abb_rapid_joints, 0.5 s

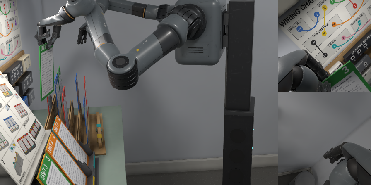R joints 58 61 -34 61 -127 71 -149, 723 -394 357, 0 0 -100, 91 -42 0, 96, tips 17 -13 122, 29 106 123, 6 107 125, -18 107 121. L joints 32 54 -16 127 30 -91 51, 595 256 455, 27 4 -96, -95 -14 -28, 0, tips 16 -41 123, 24 -54 125, 6 -54 124, -14 -42 56. Torso joints 767. Base. Camera -176 1572 689, 29 -92 -28, -96 -29 -4
T_ROB_R: MoveAbsJ [57.7,61.0,-34.2,61.3,-127.5,71.1,-148.7], vmax, fine, tool0;
T_ROB_R: g_MoveTo 96.0;
T_ROB_R: Set_thumb [16.9,-12.7,121.9];
T_ROB_R: Set_index [29.1,106.0,123.5];
T_ROB_R: Set_middle [5.6,107.0,124.6];
T_ROB_R: Set_ring [-18.0,106.8,121.1];
T_ROB_L: MoveAbsJ [31.7,54.4,-15.7,126.7,29.8,-90.9,51.0], vmax, fine, tool0;
T_ROB_L: g_MoveTo 0.0;
T_ROB_L: Set_thumb [16.2,-40.5,123.0];
T_ROB_L: Set_index [24.1,-53.6,124.9];
T_ROB_L: Set_middle [5.6,-53.7,124.1];
T_ROB_L: Set_ring [-13.5,-42.4,56.1];
Set_torso [767.4];
Set_base [0.0,0.0,0.0];

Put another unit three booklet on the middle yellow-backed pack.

T_ROB_R: MoveAbsJ [57.6,61.0,-34.2,61.3,-127.5,71.0,-148.7], vmax, fine, tool0;
T_ROB_L: MoveAbsJ [20.9,59.1,2.2,129.3,40.4,-98.5,46.9], vmax, fine, tool0;
T_ROB_L: Set_thumb [22.1,-73.3,106.0];
T_ROB_L: Set_index [22.1,-34.0,115.9];
T_ROB_L: Set_middle [5.6,-37.9,115.1];
T_ROB_L: Set_ring [-13.4,-42.4,56.0];
Set_base [0.1,0.1,0.0];
